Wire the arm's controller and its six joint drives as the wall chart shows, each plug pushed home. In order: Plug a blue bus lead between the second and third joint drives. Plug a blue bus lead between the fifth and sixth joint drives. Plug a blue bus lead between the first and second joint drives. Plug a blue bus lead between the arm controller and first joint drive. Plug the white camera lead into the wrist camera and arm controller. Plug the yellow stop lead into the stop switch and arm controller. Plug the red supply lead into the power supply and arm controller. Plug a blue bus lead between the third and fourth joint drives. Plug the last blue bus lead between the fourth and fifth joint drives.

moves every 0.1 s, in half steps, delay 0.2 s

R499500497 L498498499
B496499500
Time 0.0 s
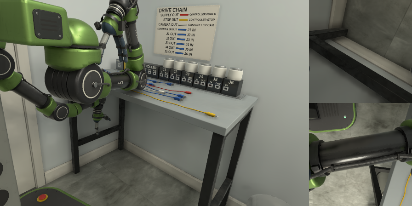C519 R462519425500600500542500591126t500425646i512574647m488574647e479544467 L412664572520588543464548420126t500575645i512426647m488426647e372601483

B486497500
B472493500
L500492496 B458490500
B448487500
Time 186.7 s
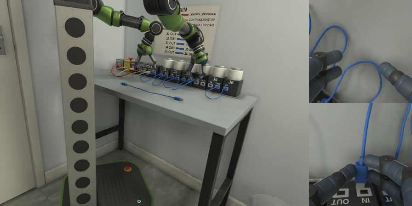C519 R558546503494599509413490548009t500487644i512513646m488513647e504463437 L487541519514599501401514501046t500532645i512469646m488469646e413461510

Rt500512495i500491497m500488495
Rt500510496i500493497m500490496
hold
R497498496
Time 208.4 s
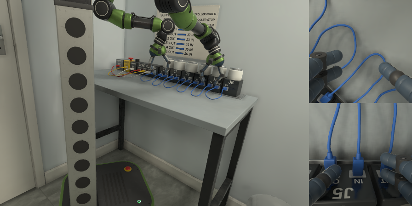C519 R578542495495599510413491549058t500462646i512537647m488537647e510462436 L511537507524597499403524496046t500532645i512469646m488469646e429466515

R432418411500530500500t500501500 L491454491499500488500
R429418412499532502500 L493454492499500488500
R440430427499528502500t500501500 L492462494499500490500
R453446443499522502500 L495470497498500492500
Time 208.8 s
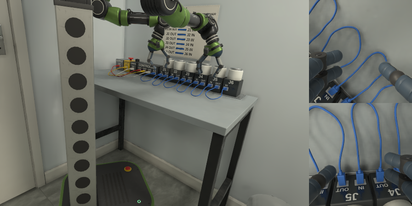C519 R568529481497599511422491561061t500460645i512538647m488538647e498467422 L510530505530595498405530496046t500532645i512469646m488469646e424465516

R472468467 L496482498
R486486483
hold
hold
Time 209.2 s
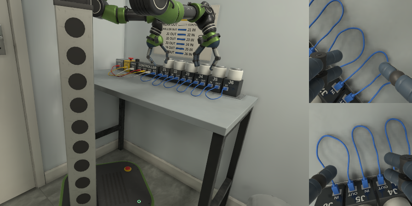C519 R562522474498599511428491569060t500461645i512538647m488538647e493468416 L509526505534594497406533496046t500532645i512469646m488469646e422464517

hold
hold
hold
L496500498
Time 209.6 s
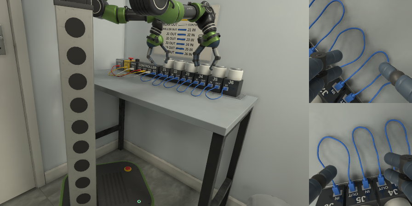C519 R562522474497599510428491569060t500461645i512538647m488538647e493468416 L509526505534594497406533496046t500532645i512469646m488469646e422464517

hold
hold
hold
hold
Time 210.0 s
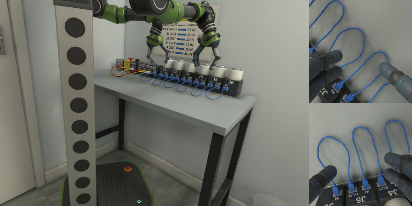C519 R562522474497599510428491569060t500461645i512538647m488538647e493468416 L509526505534594497406533496046t500532645i512469646m488469646e421464517

hold
hold
hold
hold
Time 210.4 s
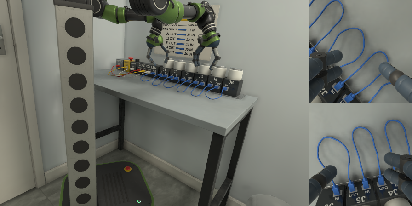C519 R562522474497599510428491569060t500461645i512538647m488538647e493468416 L509526505534594497406533496046t500532645i512469646m488469646e421464517

done
